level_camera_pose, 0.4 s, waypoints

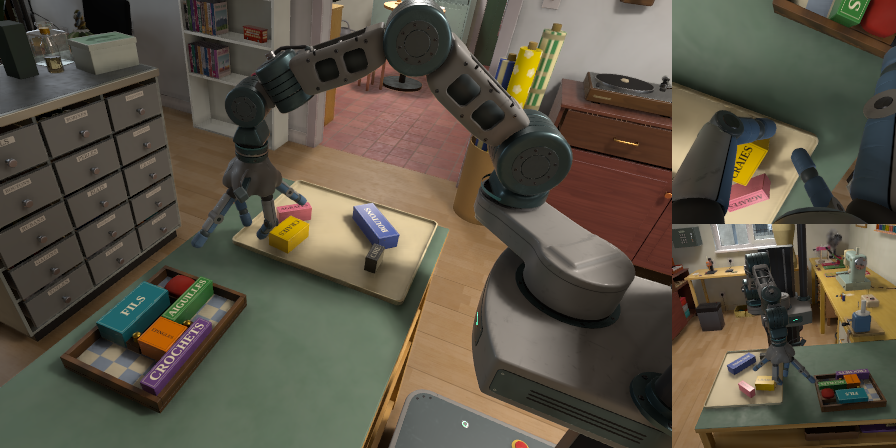R -126 523 707, -1 100 1, -68 -1 73, 32, tips 0 -25 157, 124 0 138, 0 26 158, -124 0 138. Base. Camera 605, 5 58 81, 100 -8 0
R468631427499600501432499573032t500500500i500500500m500500500r500500500 B500500500

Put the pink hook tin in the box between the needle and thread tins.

R486634461500600500461500592032m500501500
